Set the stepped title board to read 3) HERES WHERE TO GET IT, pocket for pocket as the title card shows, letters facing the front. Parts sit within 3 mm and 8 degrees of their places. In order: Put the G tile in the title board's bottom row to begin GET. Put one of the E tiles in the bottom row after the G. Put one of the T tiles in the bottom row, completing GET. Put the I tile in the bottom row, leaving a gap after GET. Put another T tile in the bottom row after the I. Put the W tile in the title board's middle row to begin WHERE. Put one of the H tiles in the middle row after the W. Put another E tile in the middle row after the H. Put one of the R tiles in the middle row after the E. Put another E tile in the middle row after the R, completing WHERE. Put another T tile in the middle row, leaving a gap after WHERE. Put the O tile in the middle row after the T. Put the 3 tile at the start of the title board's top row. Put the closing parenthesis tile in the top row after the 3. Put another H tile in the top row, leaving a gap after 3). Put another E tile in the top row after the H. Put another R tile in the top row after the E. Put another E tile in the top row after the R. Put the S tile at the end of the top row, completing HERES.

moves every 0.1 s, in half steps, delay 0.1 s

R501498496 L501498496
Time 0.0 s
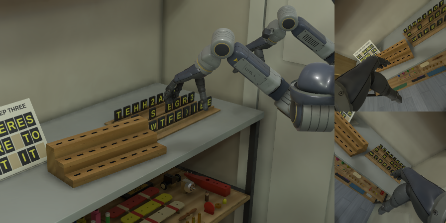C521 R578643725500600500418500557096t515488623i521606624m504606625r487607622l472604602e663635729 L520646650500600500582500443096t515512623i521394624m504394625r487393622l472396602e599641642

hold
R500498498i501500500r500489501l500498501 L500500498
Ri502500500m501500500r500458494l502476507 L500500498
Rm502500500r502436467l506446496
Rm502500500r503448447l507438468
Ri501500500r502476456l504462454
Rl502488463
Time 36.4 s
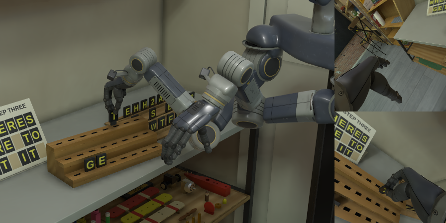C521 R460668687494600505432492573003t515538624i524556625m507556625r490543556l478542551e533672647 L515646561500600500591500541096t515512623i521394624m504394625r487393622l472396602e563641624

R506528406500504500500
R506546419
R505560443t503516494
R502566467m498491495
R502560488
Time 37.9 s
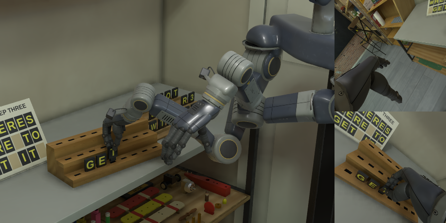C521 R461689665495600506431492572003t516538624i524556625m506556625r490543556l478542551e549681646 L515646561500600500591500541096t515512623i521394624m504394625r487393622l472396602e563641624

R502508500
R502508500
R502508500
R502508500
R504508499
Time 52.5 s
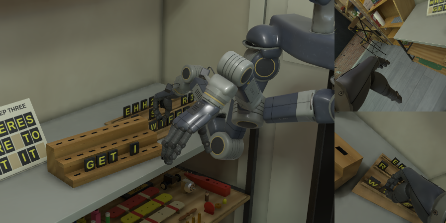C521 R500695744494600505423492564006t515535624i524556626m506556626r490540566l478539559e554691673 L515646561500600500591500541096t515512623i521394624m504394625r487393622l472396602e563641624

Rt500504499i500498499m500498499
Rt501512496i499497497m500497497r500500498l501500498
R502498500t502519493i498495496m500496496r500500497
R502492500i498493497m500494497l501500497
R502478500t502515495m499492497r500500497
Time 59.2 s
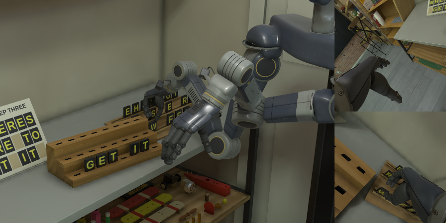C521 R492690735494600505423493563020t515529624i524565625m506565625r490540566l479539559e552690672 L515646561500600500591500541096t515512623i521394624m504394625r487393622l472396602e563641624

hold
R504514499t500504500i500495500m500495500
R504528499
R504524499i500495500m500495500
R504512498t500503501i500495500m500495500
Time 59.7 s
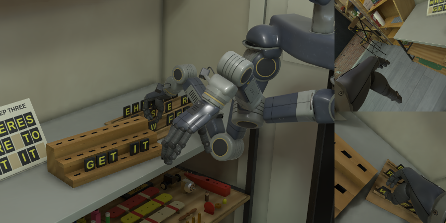C521 R492693735494600505423492563014t515532624i524561625m506561625r490540566l479539559e556692672 L515646561500600500591500541096t515512623i521394624m504394625r487393622l472396602e563641624

R502504498i500495500m500495500
Rt500503500i500495500m500495500
Rt500506500i500494500m500495500
Rt500502500i500496500m500497500
Rt500508497i499497498m500498498r500500499
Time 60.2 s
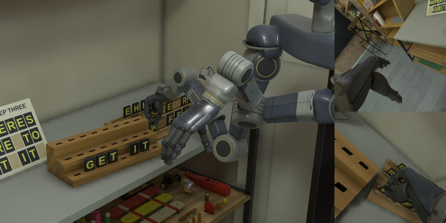C521 R492695735494600505423492563005t515534625i524555626m506555626r490540566l479539559e558692671 L515646561500600500591500541096t515512623i521394624m504394625r487393622l472396602e563641624

Rt501515494i498495497m500495496r500500497l501500497
R502498500t502520492i498493496m499493495
R502492500t502517494r500500497
R504476499m499492496r500500497l501500497e477492495
R504456499i498491497e459484495
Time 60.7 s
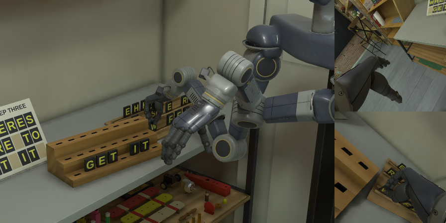C521 R492695735494600505423493563003t515537624i524554625m506555625r490540563l479539557e557692671 L515646561500600500591500541096t515512623i521394624m504394625r487393622l472396602e563641624

R499438496r500500497e441476500
R497424492r500500497l500500498e430470501
R487416479
R475414465
R461430447500502500500r499501498l500501499
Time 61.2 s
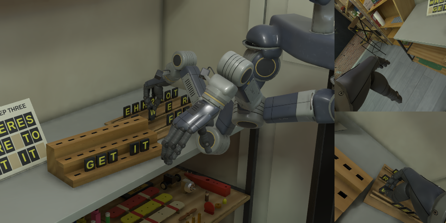C521 R491677732494600505423492563003t515536624i524554625m506555625r491540559l479539553e541685671 L515646561500600500591500541096t515512623i521394624m504394625r487393622l472396602e563641624

R447452430500504500500
R439474421500504500500
R437488417500504500500r500501499l500501499
R437496415500506502500
R439498415500506502500
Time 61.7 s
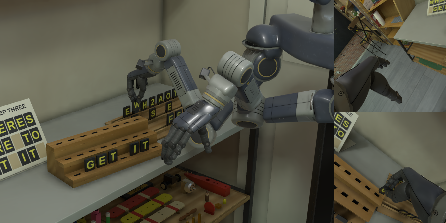C521 R476666714494600505425492566003t515536624i524554625m506555625r490541557l479540552e533678664 L515646561500600500591500541096t515512623i521394624m504394625r487393622l472396602e563641624

R439498415500504500500r500502499l500501499
R437498417500504500500
R439498419500504502500
R444498423500504502500
R446498428500504500500
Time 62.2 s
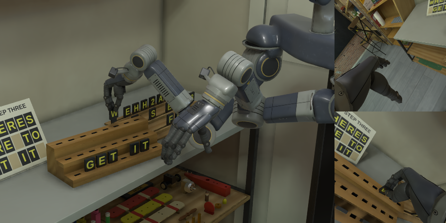C521 R457666691494600506429492570003t515536624i524554625m506555625r490543556l478542551e531673655 L515646561500600500591500541096t515512623i521394624m504394625r487393622l472396602e563641624

R449498432500504500500
R453498435500504502500
R458498439500504502500
R461498445500504502500
R461498447
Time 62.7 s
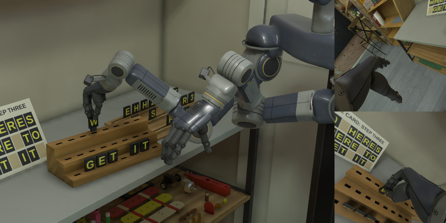C521 R443666672495600506432492573003t515536624i524554625m506555625r490543556l478542551e526665649 L515646561500600500591500541096t515512623i521394624m504394625r487393622l472396602e563641624

R463502450498502500500
R466504452498502500500
R468508454
R468514458500500502500
R473526461
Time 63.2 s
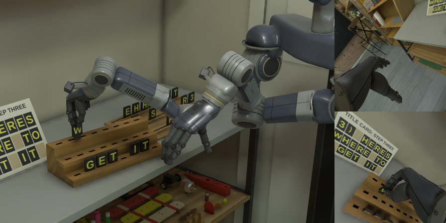C521 R432668658495600506433492574003t515536624i524554625m506555625r490543556l478542551e521656646 L515646561500600500591500541096t515512623i521394624m504394625r487393622l472396602e563641624

R478536469t503516495i497491496m500492497
R487542479
R497540492
R502524498
R504506499
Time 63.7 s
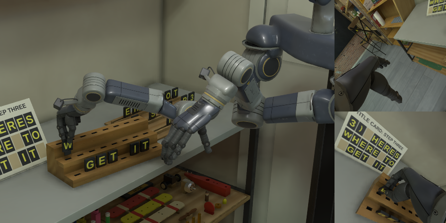C521 R426678651495600506433492574003t515536624i523554625m507554625r490543556l478542551e520654645 L515646561500600500591500541096t515512623i521394624m504394625r487393622l472396602e563641624

hold
hold
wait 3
R504498501
hold
hold
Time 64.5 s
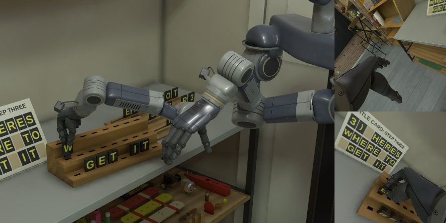C521 R426679651494600506433492574003t516536624i523554625m507554625r490543556l478542551e521655646 L515646561500600500591500541096t515512623i521394624m504394625r487393622l472396602e563641624

hold
R502500500
R504504501
R504506501
R504508499
R504508499
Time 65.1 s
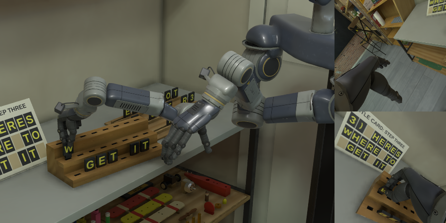C521 R426680652494600506433492574003t516536624i523554625m507554625r490543556l478542551e521656646 L515646561500600500591500541096t515512623i521394624m504394625r487393622l472396602e563641624

R504508499
R504508499
R502508500
R502508500
R502506502
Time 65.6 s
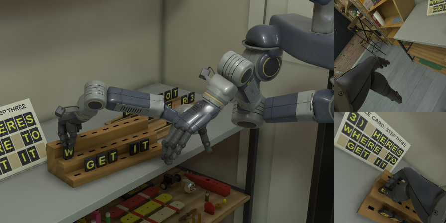C521 R427683651494600506433492574003t516536624i523554625m507554625r490543556l478542551e522657646 L515646561500600500591500541096t515512623i521394624m504394625r487393622l472396602e563641624

R504504499
R504502499
hold
hold
Rt501509497i499495498m499496498
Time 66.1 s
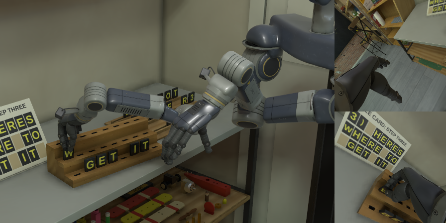C521 R427684651494600506433491574003t516536624i523554625m507554625r490543556l478542551e522657646 L515646561500600500591500541096t515512623i521394624m504394625r487393622l472396602e563641624

R504504499t500501500i500499500m500499500
R504502499t500499500i500501500m500501500
R504498499t500497500i500503500m500503500
R502496500t500497500i500504500m500504500
R502492500t500493500i500508500m500509500r500499502l500499501
R504480501t500495500i500507500r500499504l500498504
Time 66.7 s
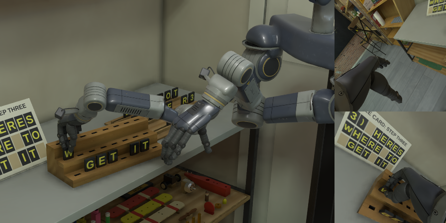C521 R426684651494600506433492574010t515533625i524558626m507558625r490543556l478542551e522657646 L515646561500600500591500541096t515512623i521394624m504394625r487393622l472396602e563641624

R504468503t500497500l501497504
R508460515r500499506l501499505
R514460530i500501500e499496496
R520472548r499500503l500500502e504512503
R526486561500498500500r500500502l500500502
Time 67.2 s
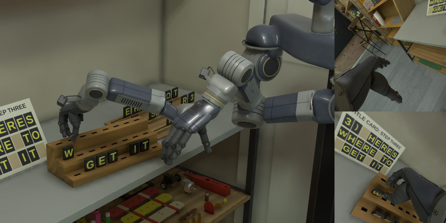C521 R428675656494600506433492574021t515528625i524564625m507565625r490541563l479540557e521656646 L515646561500600500591500541096t515512623i521394624m504394625r487393622l472396602e563641624

R530496573r500500502
R531500581500496500500l500500502
R534504588
R536506594502496500500r500499501
R539506598502496498500l501500501
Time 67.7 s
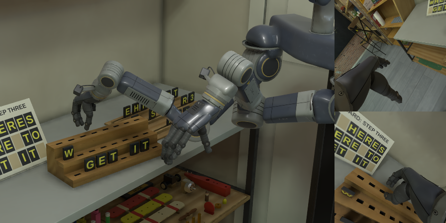C521 R436675679494600506431492572021t515528625i524565625m507565625r490541565l478539559e525666652 L515646561500600500591500541096t515512623i521394624m504394625r487393622l472396602e563641624

R539506598500496498500
R539508600
R539506600500498500500
R539506598500496500500
R537506598500496500500
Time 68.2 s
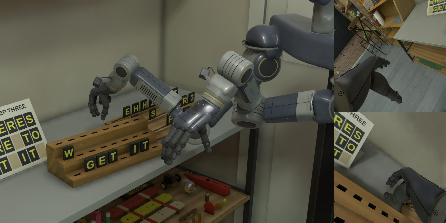C521 R447678707495600505429492570021t515528625i524565625m507565625r490540566l479539560e528673662 L515646561500600500591500541096t515512623i521394624m504394625r487393622l472396602e563641624

R537506600500496500500
R539506600
R539506598502496502500
R539506598
R539506600500496500500
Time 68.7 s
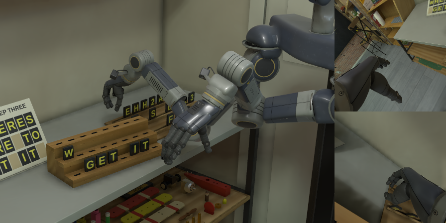C521 R457680735494600506426492567021t515528625i524565625m507565625r490540566l479539560e528675673 L515646561500600500591500541096t515512623i521394624m504394625r487393622l472396602e563641624

R539506600
R539508598500496500500
R539506598
R537506598e491480552
R537508596500498502500e493478553
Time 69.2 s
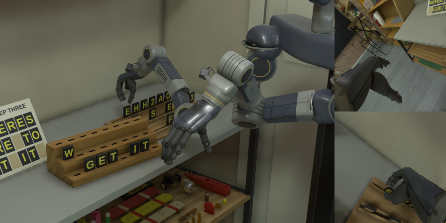C521 R467683763495600505424493564021t515528625i524565625m507565625r490540566l479539560e526673687 L515646561500600500591500541096t515512623i521394624m504394625r487393622l472396602e563641624

R535512586
R530516575
R521524550
R513528525
R507520507
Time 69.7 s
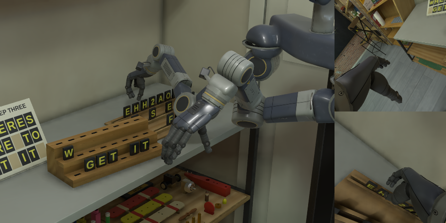C521 R474688783494600504423493563021t515528625i524565625m507565625r490540566l479539560e525668700 L515646561500600500591500541096t515512623i521394624m504394625r487393622l472396602e563641624

hold
hold
hold
R502512500t500506500i500495500m500495500
R502526500
R504524499t500506500i500495500m500495500
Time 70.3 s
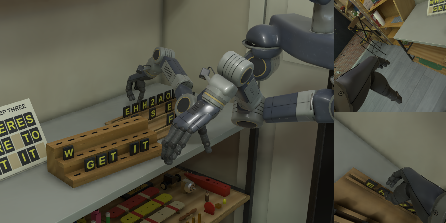C521 R474691783494600505423492564019t515529625i524564626m507564625r490540566l479539560e527670700 L515646561500600500591500541096t515512623i521394624m504394625r487393622l472396602e563641624

R502512500t500506500i500494500m500494500
R502504500t500505500i500495500m500495500
Rt499505500i500494500m500494500
R504500498t500504499i500498499m499498499
Rt501511496i499496498m499496497r500500498l500500498
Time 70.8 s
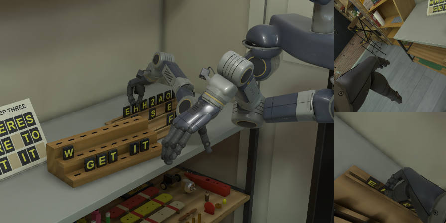C521 R474695783494600505423492564005t515536625i524556626m507556626r490540566l479539560e528671700 L515646561500600500591500541096t515512623i521394624m504394625r487393622l472396602e563641624

Rt502518493i498493497m499494496r500500497
Rt502519493i498492497m500492496l501500497
R502496500i498491496m500491496r500500497
R502492500i498490496r500500497l501500497
R502476500r500500497
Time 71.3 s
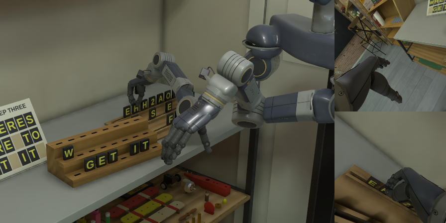C521 R474695783494600505423492564003t515538624i524556625m507556625r490540563l479539557e528671700 L515646561500600500591500541096t515512623i521394624m504394625r487393622l472396602e563641624

R502458498i498491497r500500497l500500498
R501438494r500500497l500500498
R498426484
R488428457r500501498l500501498
R481438432
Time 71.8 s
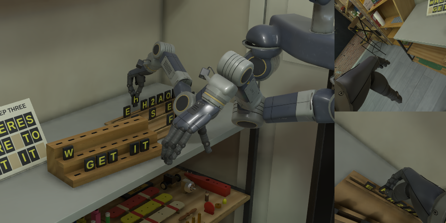C521 R474683782494600505423492564003t515538625i523556626m507556625r491540559l479539553e525667701 L515646561500600500591500541096t515512623i521394624m504394625r487393622l472396602e563641624

R477454414
R474470407500502498500r499501499l500501499e491506443
R471484403500504498500
R471488401500504500500
R471490403500504500500r500502499l500501499
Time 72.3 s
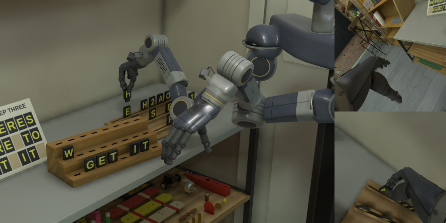C521 R466672759494600505424492565003t515538625i523556626m507556625r490541557l479541552e522668688 L515646561500600500591500541096t515512623i521394624m504394625r487393622l472396602e563641624

R471490403500504500500
R473492401498504500500
R473490401498504500500
R471490401500504500500
R471490401500504500500
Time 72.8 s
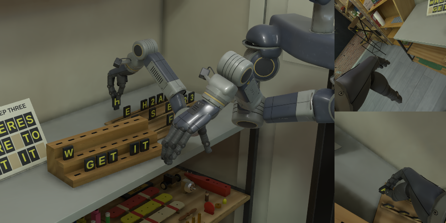C521 R458670731494600505427492568003t515538625i523556626m507556625r490543556l478542551e524671673 L515646561500600500591500541096t515512623i521394624m504394625r487393622l472396602e563641624

R471490403500504498500
R471490403500504498500
R471490401500504500500
R471490401500504500500
R473490401500504500500
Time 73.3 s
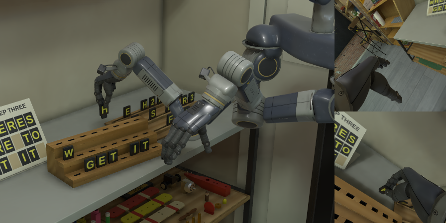C521 R449668704495600506430492571003t515538625i523556626m507556625r490543556l478542551e525670662 L515646561500600500591500541096t515512623i521394624m504394625r487393622l472396602e563641624

R473490401500504500500
R471492401498504500500
R471494403498504502500
R474502405
R474512409
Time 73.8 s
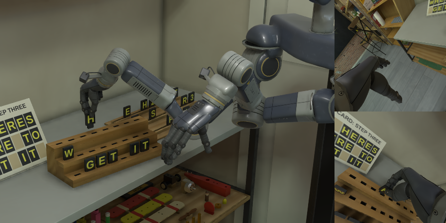C521 R440666676495600506433492574003t515538625i523556626m507556625r490543556l478542551e524664652 L515646561500600500591500541096t515512623i521394624m504394625r487393622l472396602e563641624

R480530426500500500500
R487546447
R494550472
R501542492
R502524500
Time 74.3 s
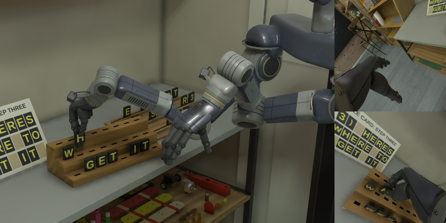C521 R435676659495600506433492574003t515538625i523556626m507556625r490543556l478542551e525662647 L515646561500600500591500541096t515512623i521394624m504394625r487393622l472396602e563641624

hold
hold
hold
R504500499
R504504499
R504508498
